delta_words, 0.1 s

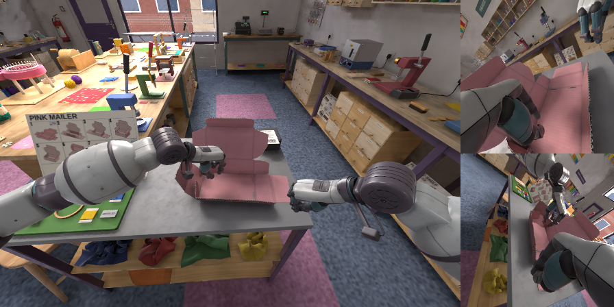R 228 508 300, 4 98 17, -86 -5 51, 0, tips 20 56 151, 30 65 155, 7 61 153. L -61 519 459, 6 99 13, -79 12 -60, 4, tips 21 -41 153, 24 -75 155, 9 -54 93. Base. Head 0 42. Camera 603, 0 67 74, 100 0 0

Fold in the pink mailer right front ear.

R near 1 open 1t505526488i499478490m500492496 L right 3 down 27 near 1 tipaway 0 close 3t500496500i501505500m500499500 B500500500
